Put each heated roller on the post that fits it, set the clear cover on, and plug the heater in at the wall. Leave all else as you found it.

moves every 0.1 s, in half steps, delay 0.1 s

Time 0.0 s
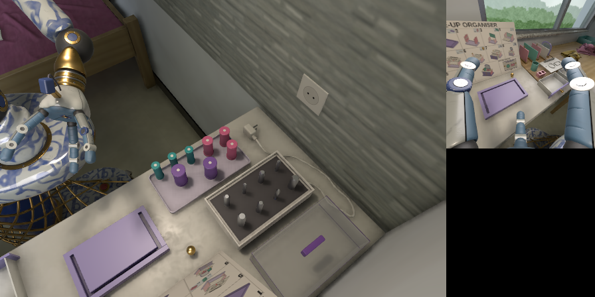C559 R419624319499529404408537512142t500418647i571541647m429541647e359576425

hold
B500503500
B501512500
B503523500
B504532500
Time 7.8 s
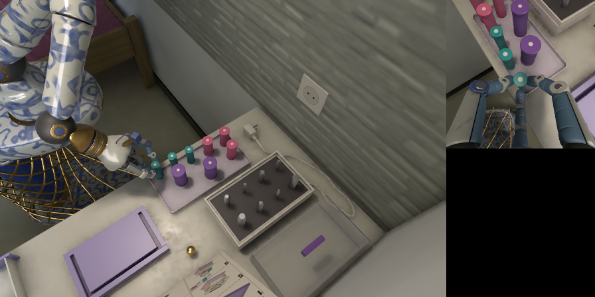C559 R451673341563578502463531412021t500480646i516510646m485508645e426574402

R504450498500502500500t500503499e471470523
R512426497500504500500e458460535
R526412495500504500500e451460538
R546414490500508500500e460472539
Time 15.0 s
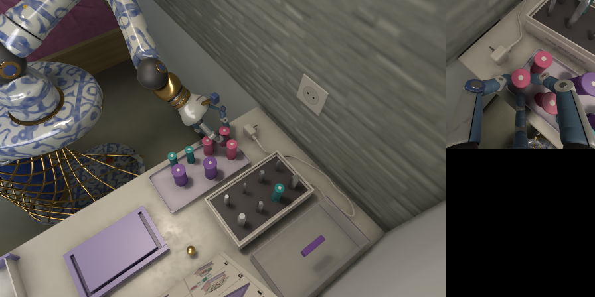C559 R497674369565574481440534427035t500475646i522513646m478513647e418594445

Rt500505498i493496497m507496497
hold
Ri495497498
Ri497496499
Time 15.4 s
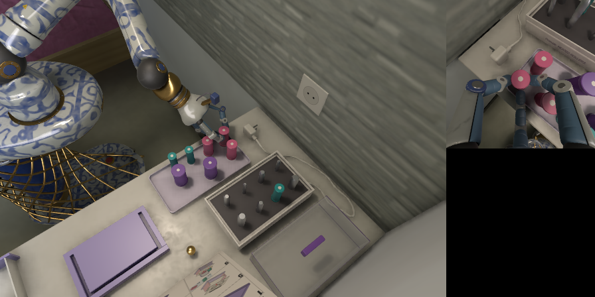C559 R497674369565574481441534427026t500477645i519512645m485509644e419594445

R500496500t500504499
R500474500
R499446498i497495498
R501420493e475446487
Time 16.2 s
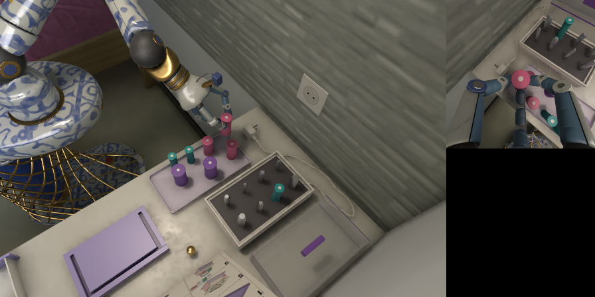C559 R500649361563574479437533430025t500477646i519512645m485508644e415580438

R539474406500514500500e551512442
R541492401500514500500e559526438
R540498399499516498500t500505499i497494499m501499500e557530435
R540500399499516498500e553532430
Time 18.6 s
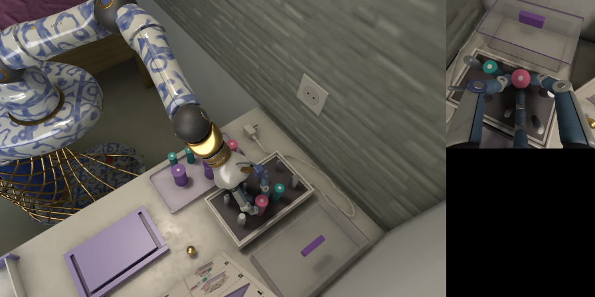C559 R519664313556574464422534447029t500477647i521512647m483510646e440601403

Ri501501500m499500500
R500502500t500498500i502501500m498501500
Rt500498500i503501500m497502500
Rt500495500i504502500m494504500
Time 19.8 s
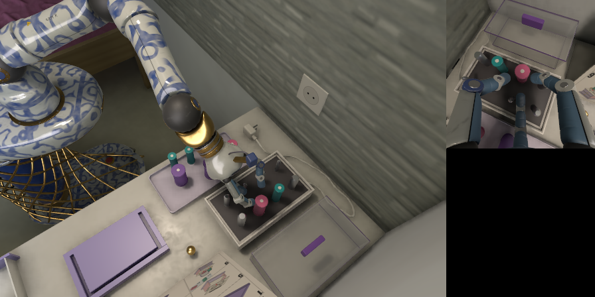C559 R511656320558575467424534444037t500473646i523513646m478513646e436593410

R420496568500486504500e458452561
R418500569502486504500e454454556
R418500569502486504500m499500500e451458553
R416500570502486504500e447460550
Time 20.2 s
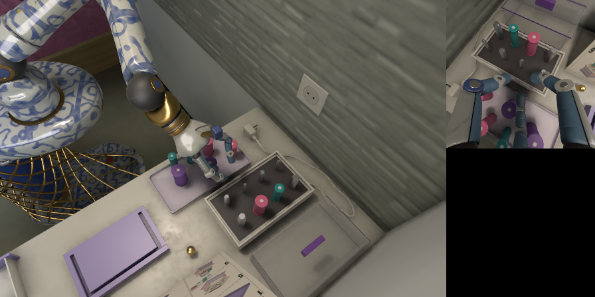C559 R496656333560575472429533437040t500472647i524513647m477514646e429585420

R418500569502486506500e447462548
R419502566502486506500e447466544
R426506561502488504500
R445516545502490504500
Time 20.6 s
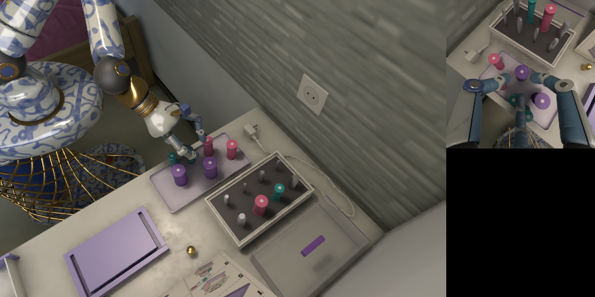C559 R477657350561577480436532430040t500472647i524514647m476514646e414576433

R468526527
R487520510501498502500
R495506504
hold
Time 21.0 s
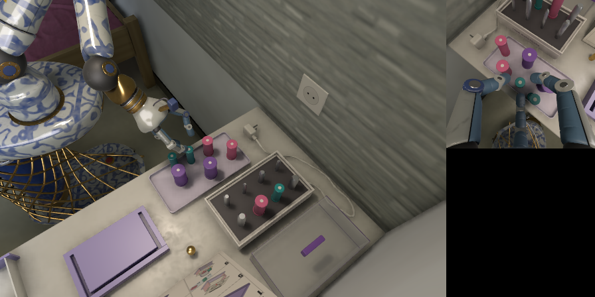C559 R472660354561577481438532429040t500472647i524514647m476514646e413576435

hold
R500516500
R501534502
R502544499
R499546498t500503500i497499500m502499500
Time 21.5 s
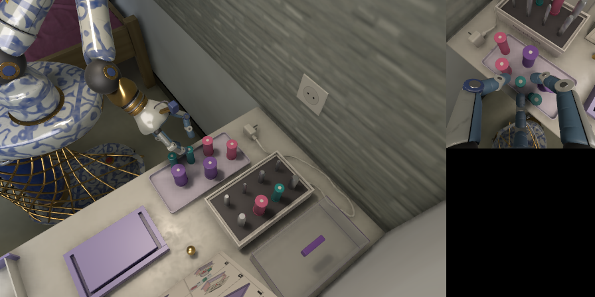C559 R473665354560578482438532429040t500472647i524514647m476514646e416579435

R500540500t500505500i495498500m504498500e525534503
R498530501t500505500i495497500
R498518501t500505500i495497500m504498500
Rt500505500i496498500m504498500
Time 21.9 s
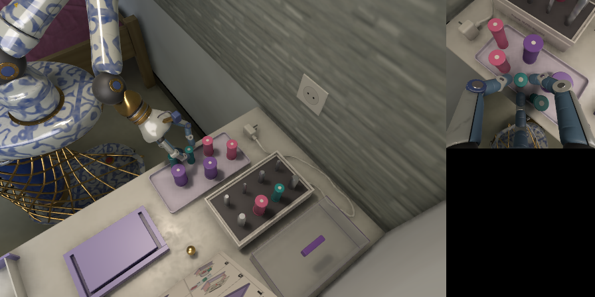C559 R472673354560578481438531429031t500477647i520511647m479512646e420585435

Rt500501500i499499499m502499500
Rt500503499i494497498m504497499
Rt500506497i492495496m507496497
Rt500506498
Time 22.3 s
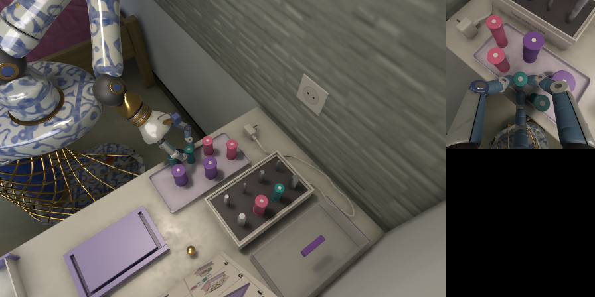C559 R472673354560578481438531429024t500480646i517510646m482510646e421585435

Ri495495498
hold
R500496500
R502474499
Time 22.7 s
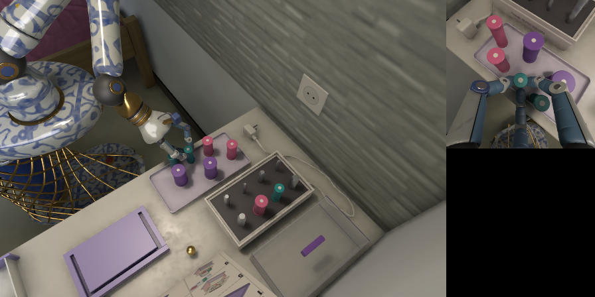C559 R472673354560578481438531429017t500481646i514510646m488507644e420585435

R506446498
R516422498e462450497
R531410496i497493497e461454495
R553414491e478468488
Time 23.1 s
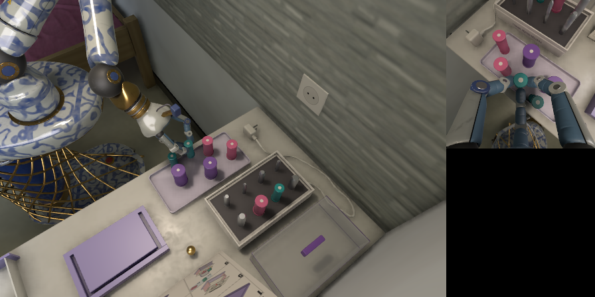C559 R474663353560578482437532429017t500481646i514510646m488507644e415577435

R572426485e501488482
R590450482500502500500e527510478
R600470480e545526473
R606488479e553538467
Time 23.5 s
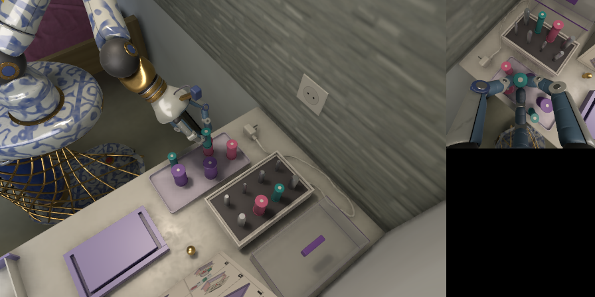C559 R491646350559578481437531429017t500481646i514509646m488507644e418576429

R608498479e557546461
R606502479501502497500e556548457
R604504480e553550452
R603502481e549550447
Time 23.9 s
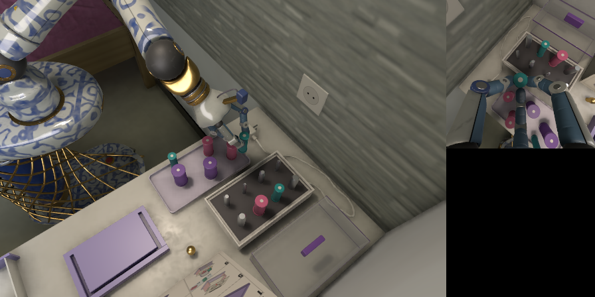C559 R512645345559578480436531430017t500481646i514509646m489507644e427583422

R594504482e544550445
R566512487501500497500
R538520493i498493498
R516518498
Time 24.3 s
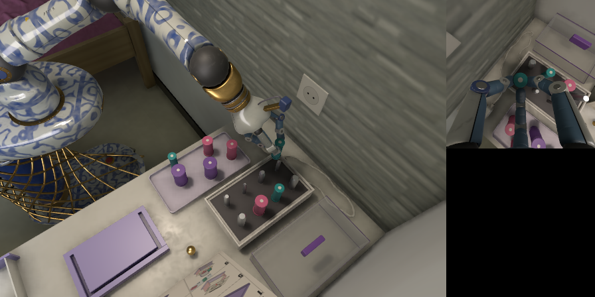C559 R532647341559578480435531430017t500481646i514509646m489507644e437595410

R504512500
hold
R500500500499500498500
hold
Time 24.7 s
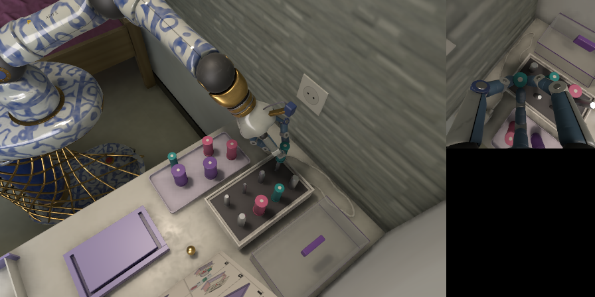C559 R533649341559578480436531430018t500481646i515509646m489507644e437596410

R500500500
R500502500
R499516498
R499530498
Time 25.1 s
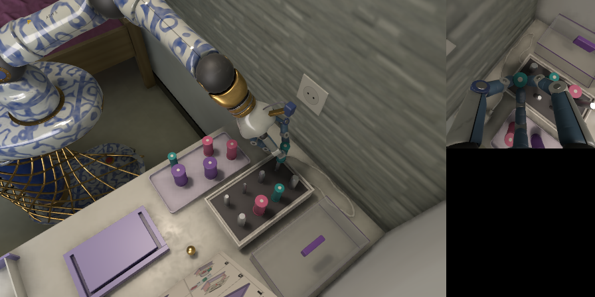C559 R533649341560578480436531430018t500481646i515509646m489507644e437596410

R501542497
R499552498
R499552498e508526503
R498546501t500504498i497495498
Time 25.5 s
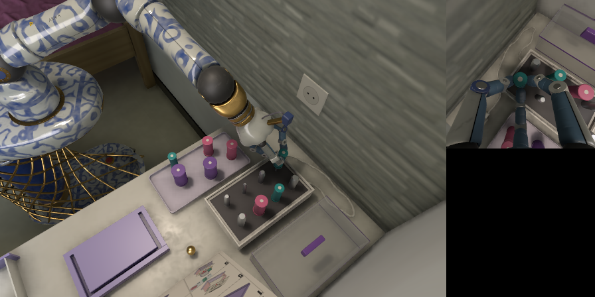C559 R533659341560578480436531430018t500481646i516509646m489507644e439600410

R498528501t500501499i499498499
R500510500t500499500i501500500m499500500
Rt500499500i501501500m499501500
Rt500498500i502501500m498501500
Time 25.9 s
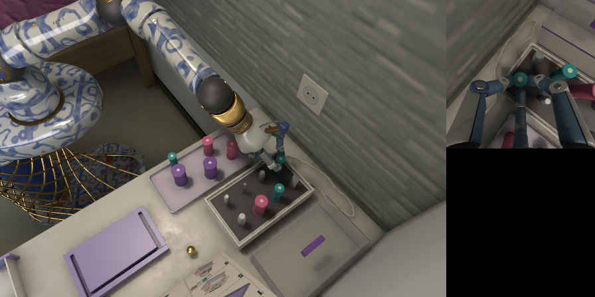C559 R533664341560577480436532430019t500480646i517509646m488507644e439602410

Rt500497500i502501500m497502500
Rt500496500i504502500m496502500
Ri504502500m495503501
Rm495503502
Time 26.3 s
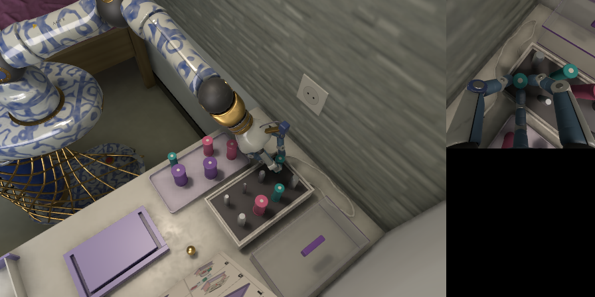C559 R533664341560578480436531430025t500477646i519511646m486508643e439602410

Rm495503502
Rm496502502
R500496500
R496476500500502500500
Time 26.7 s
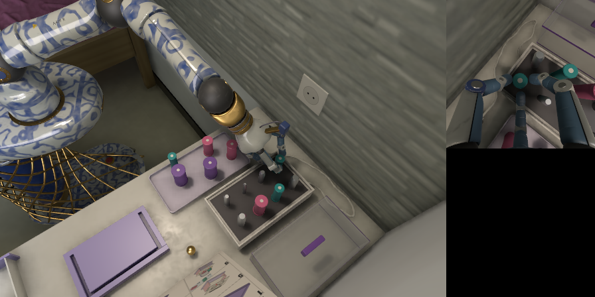C559 R533664341560578480436531430033t500475646i522512646m479512646e439602410

R487458499t500496500i503502500m496502500
R456460503499506498500t500491500i508505500m492505500
R423476508498510496500t500490500i509505500m491505500e466456558
R404488510498514494500e459458567
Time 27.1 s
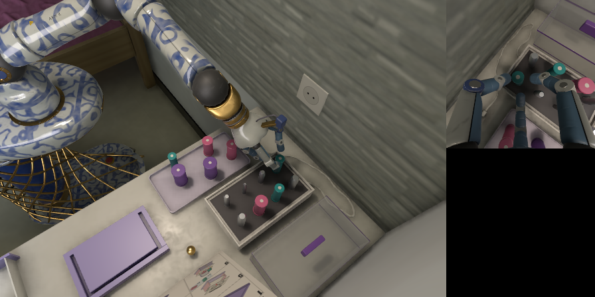C559 R526657341560577478434532432045t500469646i526515646m474515646e434594417

R399496508496514495500e455462564
R395500507496514495500e453464559
R397502508497516497500e453470554
R401504507497516497500e457478548
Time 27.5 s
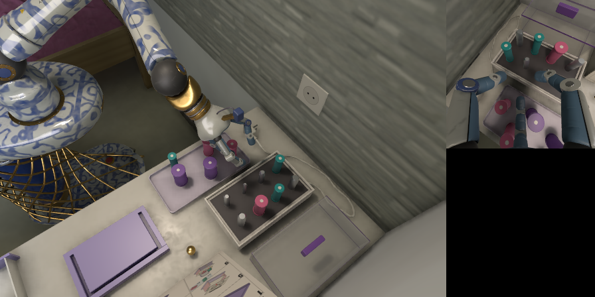C559 R507656343562573471430534437055t500464646i531518646m469518646e427587427

R409510506497512497500e464490543
R436522503499510498500
R468530501500506500500
R487522499
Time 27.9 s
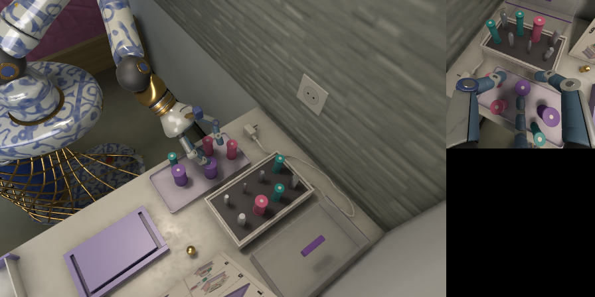C559 R488659344561571464425536444055t500464646i531518646m469518646e420586437

hold
hold
hold
R501516502
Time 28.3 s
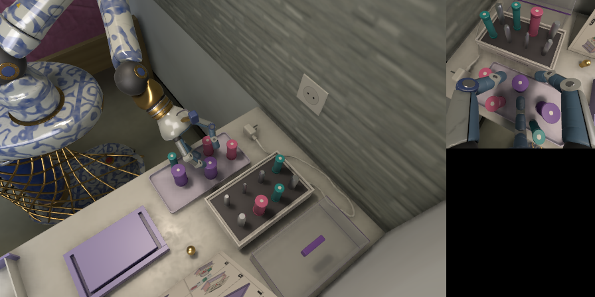C559 R487661344560571464425535444055t500464646i531518646m469518646e420587437

R501534502
R500544500
R497546499t500502500i498499500m502499500
R498540501t500504500i496498500m504498500
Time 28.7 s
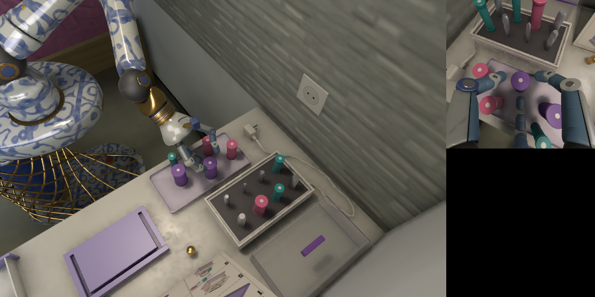C559 R487670344560571464425535444055t500465646i531518646m470517646e424593437

R500532500t500504500
R500518500t500504500i496498500m504498500
Rt500504500i496498500m504498500
Rt500504500i496498500
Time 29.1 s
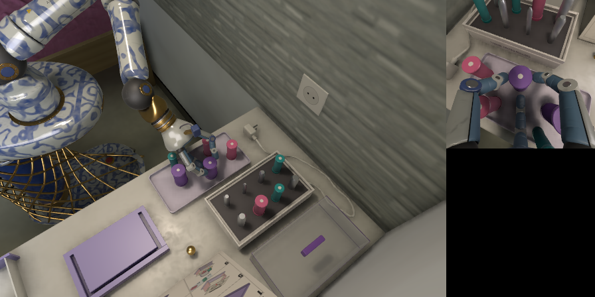C559 R487674344560571464425535444045t500469646i527515646m474515646e425596437

Ri497498499m503498499
Ri499499500m501499500
Ri497498499m502499499
Rt500505498i494496498m506497498
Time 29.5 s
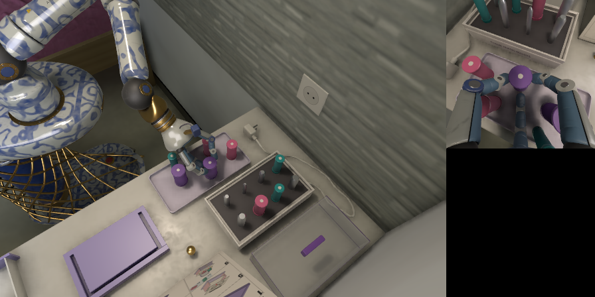C559 R487674344560571464425535444039t500472646i524514646m477513646e425596438

hold
R500496500t500505499
R500476500e493488503
R504452498t500505499i496495498m501499500
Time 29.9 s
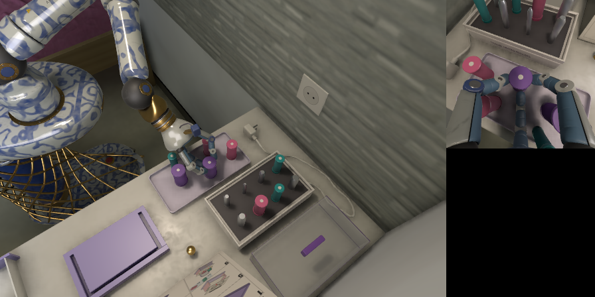C559 R487672344560571464425535444033t500473646i522514646m482511644e425595438

R514426496499496498500i496494498m502499500
R525412492499492498500
R544414486500484500500t500504499i497494499m500500501e493450462
R562424478500478500500t500503499i499495499m498501501
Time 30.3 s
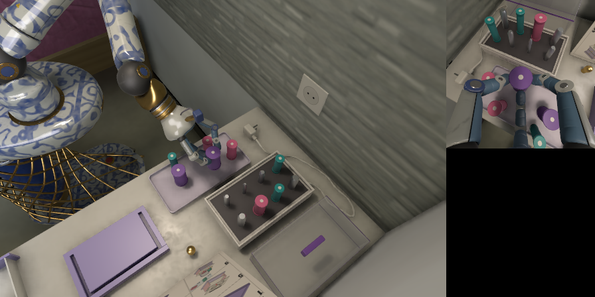C559 R491657343562571466428535441032t500474646i522514646m483510644e421586435

R577446472500472500500t500502499i500496500m497502501
R587464470502468499500m497502501
R593482468501468497500t500501500i499497500m497501501e550522416
R597494468501466497500m498501501e552536411
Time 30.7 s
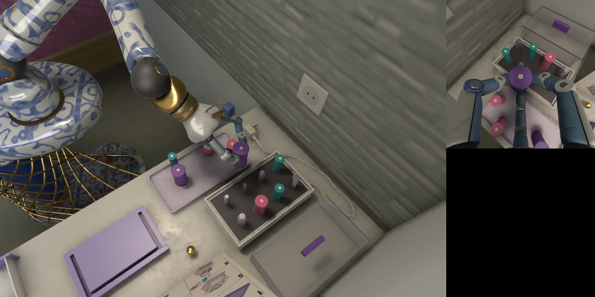C559 R511646336568571482443535425036t500473646i524514647m480512646e429583417

R600500469501464497500e550542401
R597500468501464497500e542546393
R591500468500466496500i499498499e533552388
R583502472500470496500m499500500e525556388
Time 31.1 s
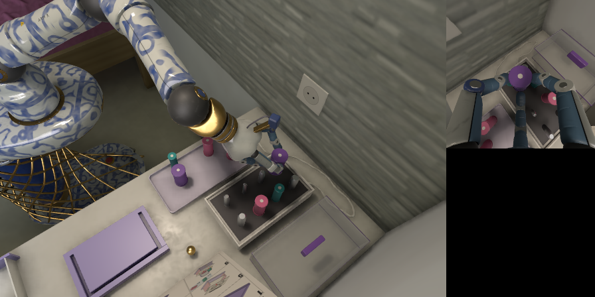C559 R532646330570572500464534413037t500472647i523514647m479512646e438594394

R557510481503478497500
R533518491503488497500i499499500m499501500
R514518498500494496500
R504512500
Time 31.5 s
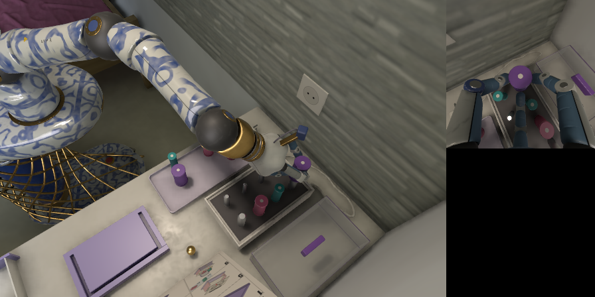C559 R541649327570571508474535410038t500473647i524514647m478513646e440601381

hold
hold
hold
R500510500
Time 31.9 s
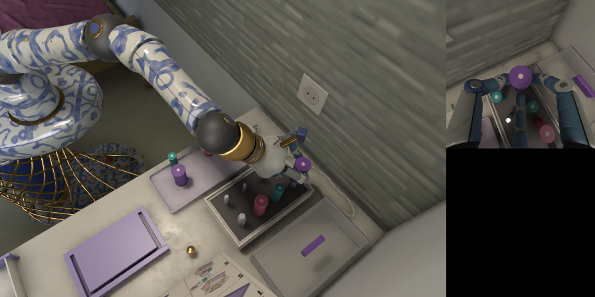C559 R541649327570571508475535410038t500473647i524514647m478513646e440601381

R498522501
R498530501
R498532501
R498540501
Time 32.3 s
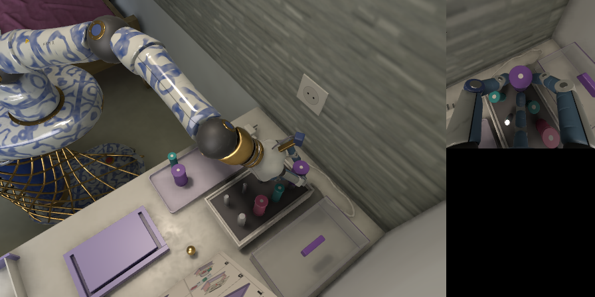C559 R540655327570571508475535410038t500473647i524514647m478513646e441603381

R498546501
R500542500e506524504
R500532500t500501500i499499500
R501520502t500501500i500499500
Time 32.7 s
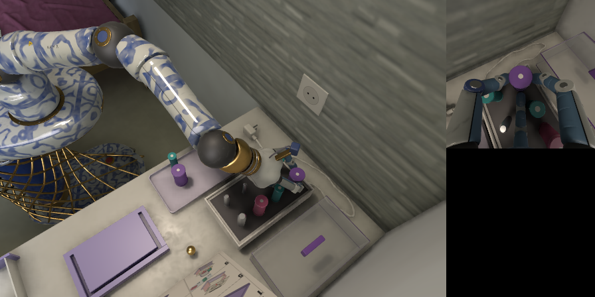C559 R540664327570571508475535410038t500473647i524514647m478513646e442607381

R500508500t500499500i501500500
Rt500498500i501501500m499501500
Rt500498500i502501500m498501500
Rt500497500i502502500m497502500
Rt500495500i504502500m495503500
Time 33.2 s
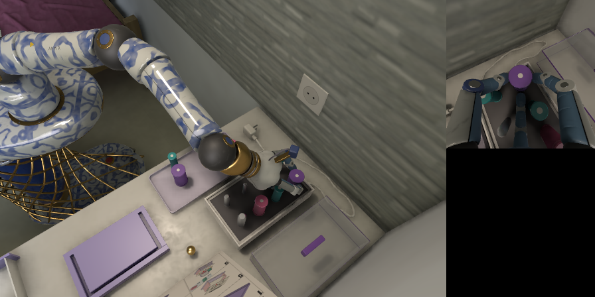C559 R540665327570571508475535410042t500471647i525515647m477514646e442608381

Rm495503500
hold
R500494500
R500476500
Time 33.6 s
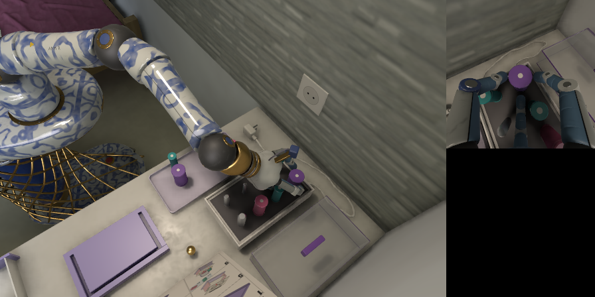C559 R540665327570571508475535410051t500466647i529517647m472517646e442608381

R496454502500502500500i500500499
R483434511501504502500
R466428523501508502500t500502500i499499500m501499501e487444553
R446448536501514502500t500505499i495497499m504497499e481440584
